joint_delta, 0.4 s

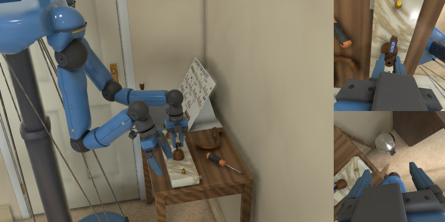R joints 40 -10 140 0 -108 0, 330 -426 219, 29 -24 -93, -64 -77 0, 94. L joints -43 30 69 4 -97 -55, 469 -166 112, -1 -8 -100, -99 15 0, 23. Torso joints 771. Base. Camera 52 -1477 1009, 24 85 -47, 95 -30 -6

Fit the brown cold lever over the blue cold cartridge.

R500500500500500500500 L495504491491500504477 B500500500
